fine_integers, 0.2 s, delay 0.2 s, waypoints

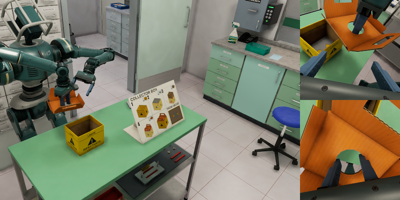R 438 -77 231, 0 0 -100, 35 -94 0, 40. L 396 53 245, 23 -79 -57, -93 -35 11, 101. Base. Camera 1460 -784 1001, -47 71 -52, 81 59 7
43776,-7730,23097,30885,5555,-7,4036,39552,5302,24458,19750,-12825,9349,10060,0,0,0

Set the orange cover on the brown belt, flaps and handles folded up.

44343,-7698,22942,30928,5597,-46,4572,39892,5408,24107,19739,-12925,9482,10060,43,21,3
